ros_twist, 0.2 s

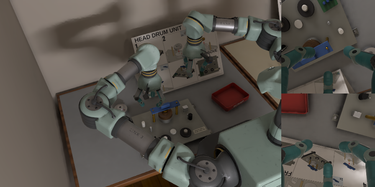R 556 -43 189, 0 0 -100, 30 95 0, 49, tips 0 -39 147, 26 15 147, -26 15 147. L 487 185 171, 0 0 -100, 3 100 0, 54, tips 0 38 147, 29 -17 147, -29 -17 147. Base. Camera -284 462 1066, 66 -20 -72, -38 -92 -9

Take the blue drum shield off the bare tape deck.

right_twist: {linear: {x: 0.020, y: -0.065, z: -0.035}, angular: {x: 0.00, y: 0.00, z: -0.26}}
right_gripper: {position: 0.037}
right_thumb: {thumb_x: 0.000, thumb_y: 0.019, thumb_z: 0.000}
right_index: {index_x: -0.019, index_y: -0.008, index_z: -0.005}
right_middle: {middle_x: 0.019, middle_y: -0.008, middle_z: -0.005}
left_twist: {linear: {x: -0.008, y: -0.083, z: -0.002}, angular: {x: -0.04, y: 0.00, z: -0.03}}
left_gripper: {position: 0.036}
left_thumb: {thumb_x: 0.000, thumb_y: -0.009, thumb_z: -0.005}
left_index: {index_x: -0.028, index_y: 0.018, index_z: -0.010}
left_middle: {middle_x: 0.029, middle_y: 0.016, middle_z: -0.010}
cmd_vel: {linear: {x: 0.000, y: 0.000}, angular: {z: 0.00}}
